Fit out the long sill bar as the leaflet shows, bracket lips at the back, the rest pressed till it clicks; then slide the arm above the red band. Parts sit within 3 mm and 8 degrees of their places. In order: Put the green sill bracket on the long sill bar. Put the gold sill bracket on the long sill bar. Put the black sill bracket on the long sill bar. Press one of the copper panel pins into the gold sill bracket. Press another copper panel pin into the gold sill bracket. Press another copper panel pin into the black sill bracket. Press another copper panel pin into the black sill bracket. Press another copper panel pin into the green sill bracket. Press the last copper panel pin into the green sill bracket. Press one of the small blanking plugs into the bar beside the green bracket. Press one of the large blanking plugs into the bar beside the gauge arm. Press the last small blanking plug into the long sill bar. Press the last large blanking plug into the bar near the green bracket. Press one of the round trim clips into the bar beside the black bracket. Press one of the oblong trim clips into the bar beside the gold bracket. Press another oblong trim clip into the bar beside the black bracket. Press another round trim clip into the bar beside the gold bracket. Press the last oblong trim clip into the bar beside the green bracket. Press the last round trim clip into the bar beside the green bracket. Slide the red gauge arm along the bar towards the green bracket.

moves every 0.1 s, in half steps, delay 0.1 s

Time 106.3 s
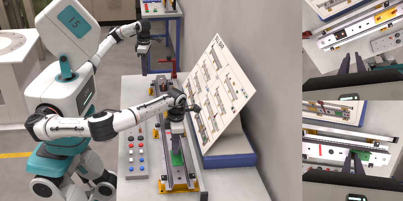C534 R526728488500600500507500400012e463661446 L493701611500600500483500401022e451666664

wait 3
R499494502
R497492501
hold
hold
R499492502500500500513
hold
hold
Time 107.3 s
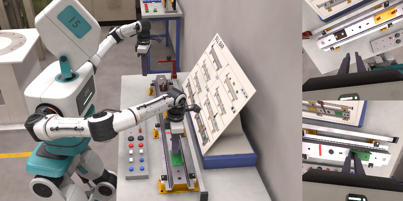C534 R526728488500600500507500400012e463660446 L493701611500600500483500401022e451666664

hold
R498498499
R499490497
R498476499
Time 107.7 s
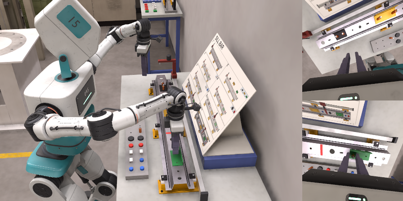C534 R526727488500600500507500400025e463660446 L493701611500600500483500401022e451666664

R497462503
R492456510
R480470527
R465492549e496482507
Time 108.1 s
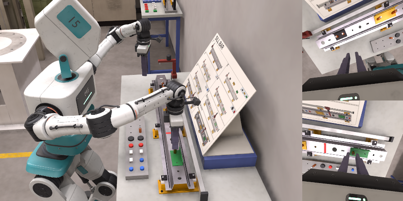C534 R525719489500600500507500400025e462657447 L493701611500600500483500401022e451666664

R452506568e498484512
R445514579e501488515
R441520584e506492521
R440520587e508492528
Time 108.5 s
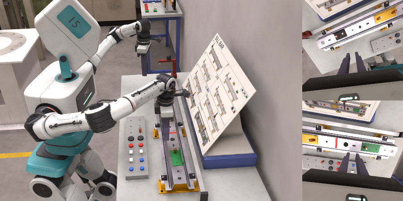C534 R515719503500600499507499400025e462653449 L493701611500600500483500401022e451666664

R440522587e510494533
R440526587e512496540
R440528586
R443530584
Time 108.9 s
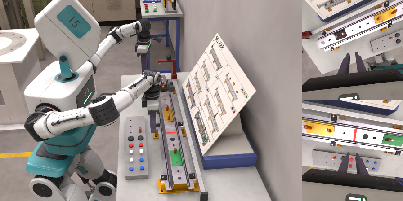C534 R501724522500600499507499400025e464652457 L493701611500600500483500401022e451666664

R445532579
R452534568
R467538548
R480544529e507512523
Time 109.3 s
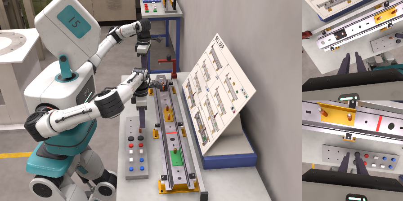C534 R489732539500600499506499400025e467653469 L493701611500600500483500401022e451666664

R492546512e506514513
R499542504
R500532500
R500518500
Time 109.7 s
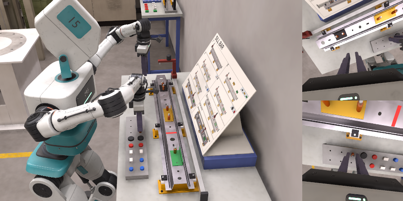C534 R486741543500600499506499400025e469656472 L493701611500600500483500401022e451666664

hold
hold
R500500500
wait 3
R500502500
hold
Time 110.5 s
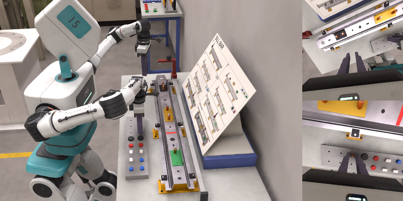C534 R486744543500600500507500400025e469658472 L493701611500600500483500401022e451666664

R500502500
hold
hold
R500500500500500500475
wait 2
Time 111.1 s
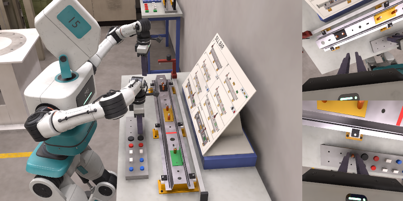C534 R486744543500600500507500400025e469658472 L493701611500600500483500401022e451666664

hold
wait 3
R500498500
R500494500
R500486500
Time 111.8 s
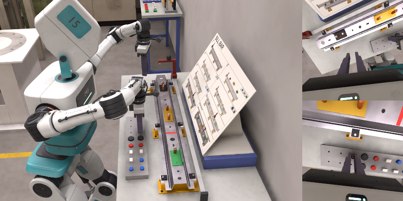C534 R486744543500600500507500400012e469658472 L493701611500600500483500401022e451666664

R501478498
R504464493
R509454484
R520458465
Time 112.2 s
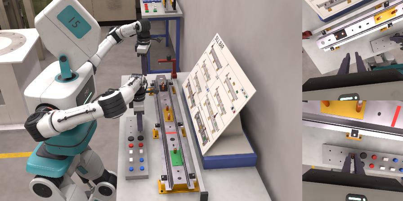C534 R487739542500600500507500400012e469656471 L493701611500600500483500401022e451666664

R531464443e486484453
R542468425e483486444
R547468416
R550470413
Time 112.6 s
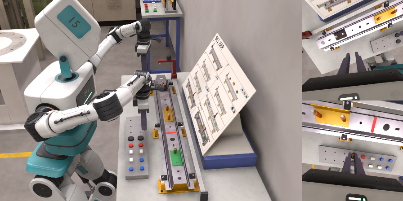C534 R493730531500600500507500400012e466652462 L493701611500600500483500401022e451666664

R550472413
R550474411
R550474411
R550476411e483498467
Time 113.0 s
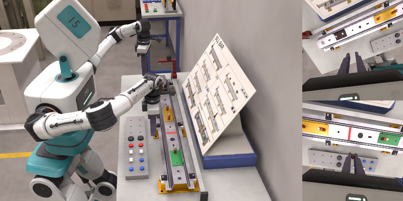C534 R505724511500600500507500400012e462653449 L493701611500600500483500401022e451666664

R550478411
R550478411
R548482413
R546486418
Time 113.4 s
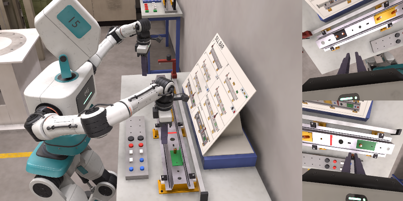C534 R516719491499600500507500400012e459654442 L493701611500600500483500401022e451666664

R540490429
R531498445
R521504461e500500500
R513508479
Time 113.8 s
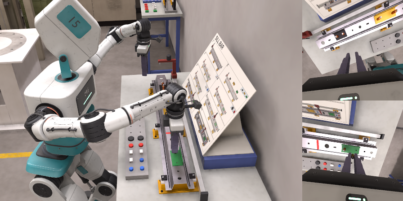C534 R525716476499600500507501400012e459657440 L493701611500600500483500401022e451666664

R506508496
hold
hold
hold
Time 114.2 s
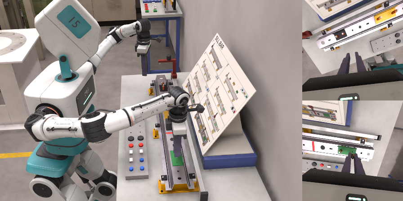C534 R526718473500600500507500400012e459657441 L493701611500600500483500401022e451666664

hold
hold
R500512500
R500522500
R501526498500502500500
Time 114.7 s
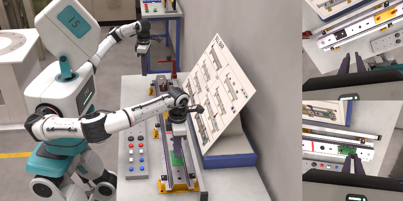C534 R526720473500600500507500400012e459657440 L493701611500600500483500401022e451666664

R500526500
R500526500
R500524500
R500524500
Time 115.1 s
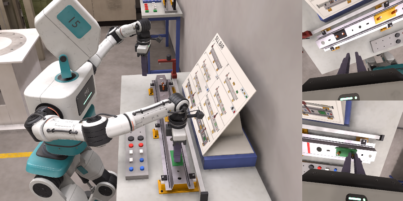C534 R526725473500600500506500400012e460660439 L493701611500600500483500401022e451666664

R500526500
R500524500
R500524500
R500510500
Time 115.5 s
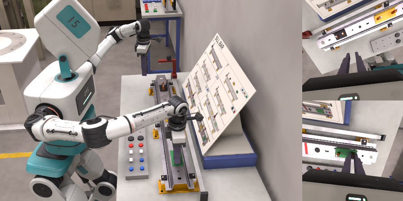C534 R526728473501600500506500400012e460662439 L493701611500600500483500401022e451666664

R500496500
R500494500
hold
hold
R500494500501500498522
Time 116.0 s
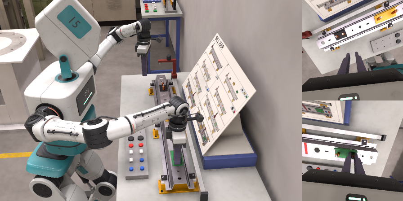C534 R526728473500600500506500400012e460662439 L493701611500600500483500401022e451666664

hold
R500494500500500500500
hold
hold
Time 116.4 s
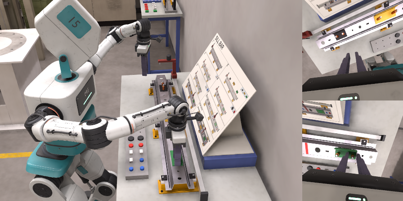C534 R527727473501600500506500400034e460662438 L493701611500600500483500401022e451666664

hold
R500494500
R500482500
R499468502e497480508
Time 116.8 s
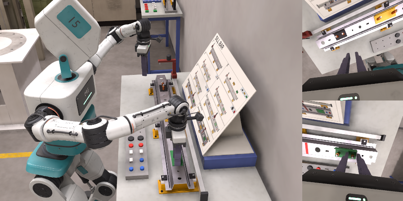C534 R526727473500600500506500400034e460661439 L493701611500600500483500401022e451666664

R496458505
R487466515
R473486531
R457506547
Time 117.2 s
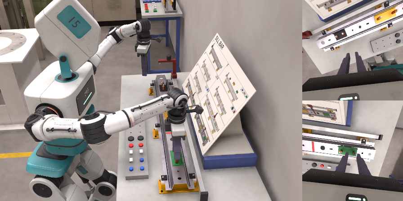C534 R525719475500600500506500400034e459657440 L493701611500600500483500401022e451666664

R448518563
R441526571e496492499
R438532574e499492504
R438534574e504498508
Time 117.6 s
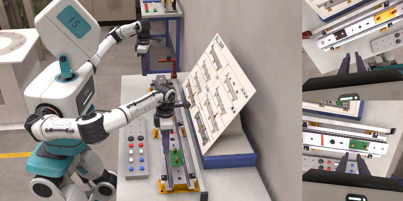C534 R514723488501600500506500400034e457656438 L493701611500600500483500401022e451666664

R438538574e508500513
R438540572
R438540572
R442540567
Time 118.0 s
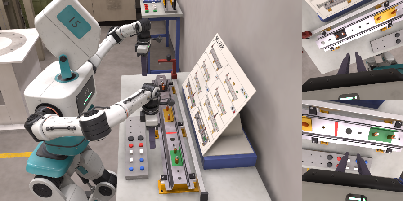C534 R500731504501600499506499400034e459655442 L493701611500600500483500401022e451666664

R449542559
R463540542
R482536523e511508516
R492530510e506506508
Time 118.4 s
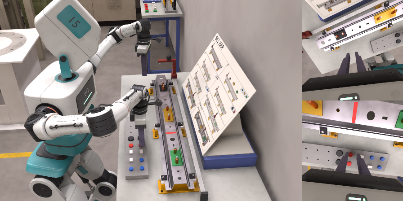C534 R489740517501600499506499400034e463657448 L493701611500600500483500401022e451666664

R497518503
R500510500
hold
hold
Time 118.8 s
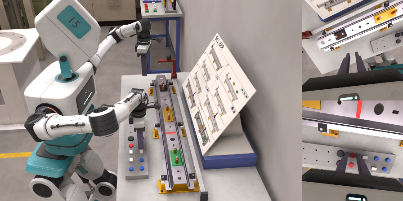C534 R488745518500600500506500400034e464658449 L493701611500600500483500401022e451666664

hold
R500498500500500500466
hold
R500500500
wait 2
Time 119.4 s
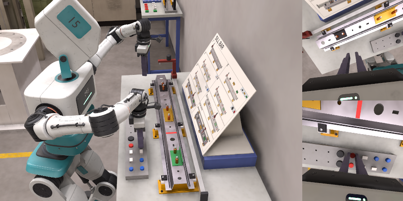C534 R488745518500600500506500400021e464658449 L493701611500600500483500401022e451666664

hold
R500498500
R500496500
R500490500
R500482500
R504472493
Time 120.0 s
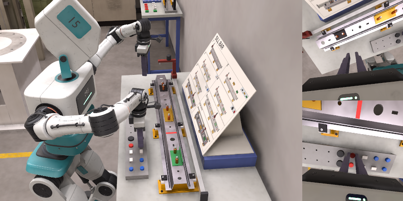C534 R488744518500600500506500400020e464658449 L493701611500600500483500401022e451666664

R513462479
R524458459
R537460439
R547462423
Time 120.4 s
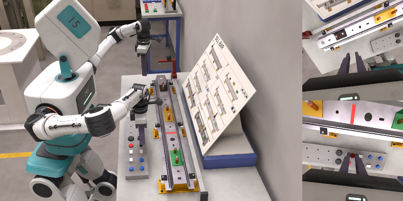C534 R491736513500600500506500400020e461656445 L493701611500600500483500401022e451666664

R552466414e473496460
R552468412e476498465
R553470410e480502470
R555472411e484502478
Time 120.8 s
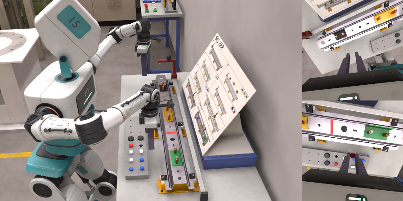C534 R502728495500600501506501400020e455656436 L493701611500600500483500401022e451666664

R555472411e487502483
R555474409e493504489
R555476409e497506495
R552480414e504506501
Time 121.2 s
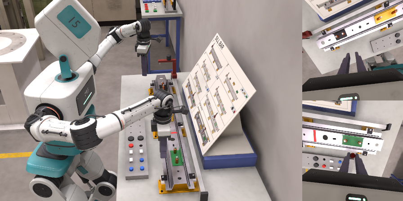C534 R514721475500600501506501400020e453657432 L493701611500600500483500401022e451666664

R550482420e508506507
R542490432e511506510
R531500449
R521506469
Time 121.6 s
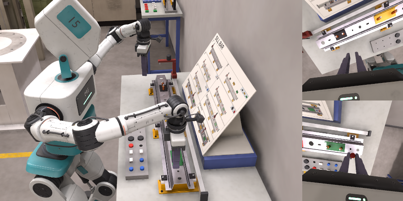C534 R525718457500600501506501400020e454658433 L493701611500600500483500401022e451666664

R508510488
R503510497
hold
hold
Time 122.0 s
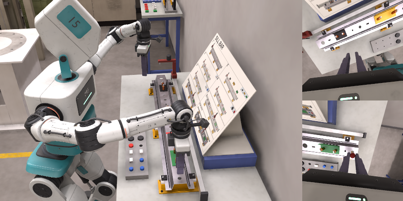C534 R528719453500600500506500400020e455660433 L493701611500600500483500401022e451666664

hold
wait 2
R499518502500498500500
R499534502
R500536500
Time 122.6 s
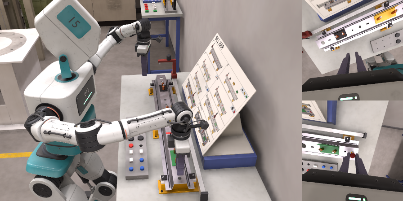C534 R528722453500600500507500400020e456660433 L493701611500600500483500401022e451666664

R500528500
R500522500
R500520500
R500522500
